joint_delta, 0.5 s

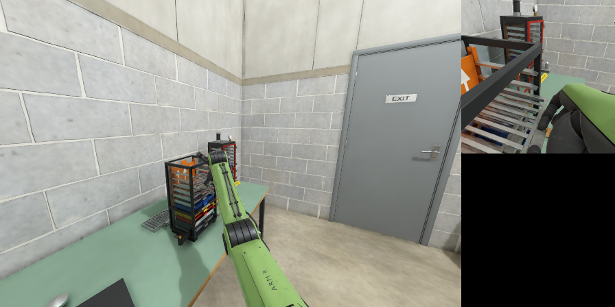R joints 75 29 56 -85 54, 718 -488 1006, 49 17 -85, 35 -93 2, 14, tips 19 26 107, 18 66 109, 6 45 63, -10 37 59. Torso joints 498. Base. Head -43 12. Camera 118 -64 1308, 71 -67 -20, -69 -73 0

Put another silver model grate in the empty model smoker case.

R519478430591538486t500517492i503483491m500500500r500501499 B500500500 E500500
